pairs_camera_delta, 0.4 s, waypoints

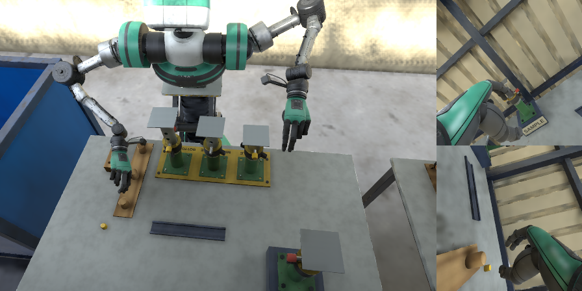R -388 162 1062, -31 93 21, 58 36 -73, 40, tips 15 19 124, 23 75 125, 7 74 126, -10 41 66, -21 39 60. L 214 -12 846, -6 90 44, 14 -42 90, 66, tips 15 -6 124, 24 -87 125, 6 -88 125, -10 -40 66, -21 -39 60. Base. Camera 1074, -1 -58 -81

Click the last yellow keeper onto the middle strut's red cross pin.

R: position x=-69 y=+115 z=-17 rotation rx=+16.3 ry=-10.2 rz=+4.8 grip=+1 thumb thumb_x=+0 thumb_y=+0 thumb_z=+1 ring ring_x=+0 ring_y=+0 ring_z=-1 little little_x=+1 little_y=+0 little_z=+0 | L: position x=+0 y=-1 z=+0 rotation rx=-0.1 ry=+0.0 rz=+0.0 grip=+1 thumb thumb_x=+0 thumb_y=+0 thumb_z=+0 index index_x=+0 index_y=+0 index_z=+0 middle middle_x=+0 middle_y=+0 middle_z=+0 ring ring_x=+0 ring_y=+0 ring_z=+1 little little_x=+0 little_y=+0 little_z=+0 | base forward=+0 left=+0 turn_left=+0.0
